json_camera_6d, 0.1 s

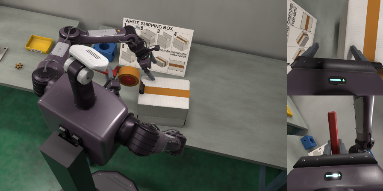R -178 -127 1635, -19 -89 40, 45 -45 -77, 22. L 55 -141 1791, 44 55 71, -10 81 -57, 110. Base. Camera 1639, 3 -55 -84
{"right": {"position": [-0.178, -0.127, 1.635], "rotation": [-0.871, -0.035, -0.491, 0.453, -0.446, -0.772], "gripper": 0.022}, "left": {"position": [0.055, -0.141, 1.791], "rotation": [0.892, -0.180, -0.415, -0.103, 0.813, -0.573], "gripper": 0.110}, "base": [0.000, 0.000, 0.000]}

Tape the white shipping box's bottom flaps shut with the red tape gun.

{"right": {"position": [-0.193, -0.134, 1.630], "rotation": [-0.845, -0.062, -0.531, 0.502, -0.434, -0.748], "gripper": 0.000}, "left": {"position": [0.054, -0.135, 1.801], "rotation": [0.896, -0.163, -0.413, -0.100, 0.832, -0.545], "gripper": 0.109}, "base": [0.000, 0.000, 0.000]}
